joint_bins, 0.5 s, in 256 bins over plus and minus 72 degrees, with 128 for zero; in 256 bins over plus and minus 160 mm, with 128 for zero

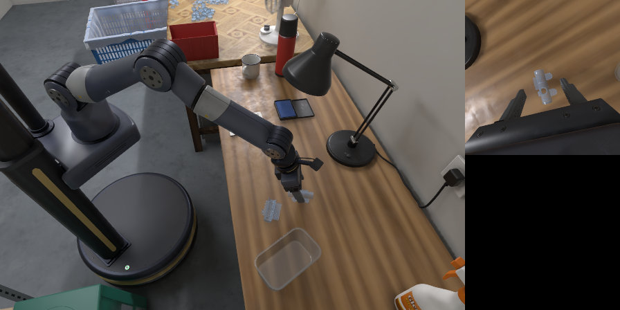R joints 72 73 42 8 42 163, 299 -680 784, 21 -35 -92, -87 -50 -1, 72. Torso joints 470. Camera -181 -812 1520, 49 40 -77, 60 -80 -3

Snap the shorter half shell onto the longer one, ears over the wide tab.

128 134 122 127 128 129 108 128
